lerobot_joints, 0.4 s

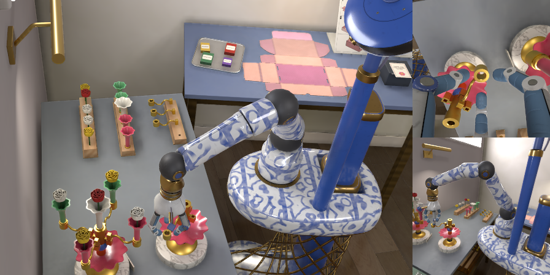R joints -68 33 -41 91 24 64 49, 442 313 227, 1 1 -100, 88 -47 0, 40, tips 0 -28 146, 24 14 146, -24 14 147. Torso joints 582. Base. Camera 499 1289 1489, -10 -73 -68, -99 5 10
{"j1.pos": -68.0, "j2.pos": 33.4, "j3.pos": -40.7, "j4.pos": 91.0, "j5.pos": 23.7, "j6.pos": 63.7, "j7.pos": 49.4, "grip.pos": 28, "thumb_x.pos": 0.0, "thumb_y.pos": -27.9, "thumb_z.pos": 146.2, "index_x.pos": 24.1, "index_y.pos": 14.0, "index_z.pos": 146.4, "middle_x.pos": -24.1, "middle_y.pos": 14.1, "middle_z.pos": 146.7, "t1.pos": 581.6, "forward.pos": 0.0, "left.pos": 0.0, "turn_left.pos": 0.0}

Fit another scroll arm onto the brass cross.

{"j1.pos": -64.1, "j2.pos": 29.2, "j3.pos": -42.2, "j4.pos": 97.4, "j5.pos": 22.2, "j6.pos": 61.1, "j7.pos": 44.9, "grip.pos": 28, "thumb_x.pos": 0.0, "thumb_y.pos": -27.1, "thumb_z.pos": 146.1, "index_x.pos": 24.2, "index_y.pos": 14.0, "index_z.pos": 146.4, "middle_x.pos": -24.4, "middle_y.pos": 14.2, "middle_z.pos": 146.8, "t1.pos": 581.6, "forward.pos": 0.0, "left.pos": 0.1, "turn_left.pos": 0.0}
